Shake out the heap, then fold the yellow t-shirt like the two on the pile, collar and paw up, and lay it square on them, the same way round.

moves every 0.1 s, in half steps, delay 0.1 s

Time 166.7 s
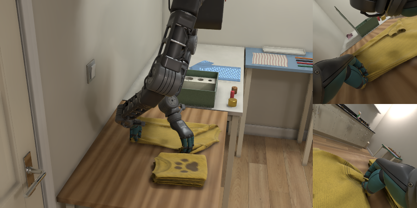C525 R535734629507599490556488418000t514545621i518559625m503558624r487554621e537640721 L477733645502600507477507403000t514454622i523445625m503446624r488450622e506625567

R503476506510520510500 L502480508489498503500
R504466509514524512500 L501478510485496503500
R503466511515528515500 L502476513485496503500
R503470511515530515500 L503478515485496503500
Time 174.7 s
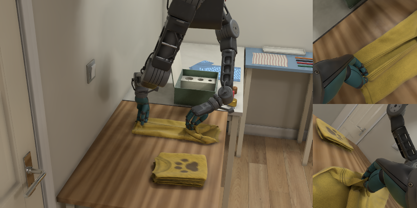C525 R545727666460592497420463453000t510549620i523552624m503561627r487553622e589629744 L483730679487576437485436425000t514454622i524445625m503445625r488448621e500637614

Rt505480504i499512502m501503498r500511500 Lt501517503i498491501m501491501r500489500
Rt506477505i499513502r500509500 Lt502520503i499491501m501491501r500491500
Lt500513502i499494501m500493501
Rt500495501i499502500 Lt500504501m500494501
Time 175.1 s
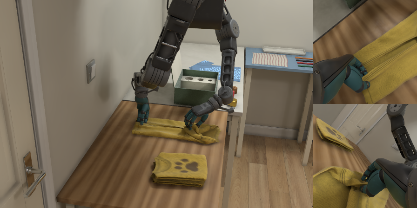C525 R545727666460592497420463453019t515530624i521564625m504564625r487564622e589629744 L483730679487577437485436425018t515470624i521436626m504437625r488437621e500637614

Rt499501500 Li500501500
Lt500498500i500501500
Rt500502500
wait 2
R509494505503500499500 L503494506505500498500
R516488509506500494500t500498500i500501500m500502500r500501500 L505484512514500496500t500502500i500498500m500495501r500498500
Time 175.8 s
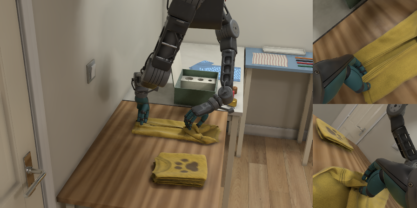C525 R545727666460592497420463453020t515529624i521565625m504564625r487565622e589629744 L483730679487577437485436425020t515471624i521436625m504435625r488436621e500637614

R517476514506498485500 L503474511522500494500
R509466517508496477500t500496500i500503500m500504500r500503500e550460525 L500466504529500493500t500504500i500496500m500498500r500496500
R502456517508494473500i500503500e558450519 L497460498533500493500m500500499
R499454513508494473500t500497500i500504500m500503500r500504500e561446506 L498460492533500493500t500503500i500497500m500500499r500496500
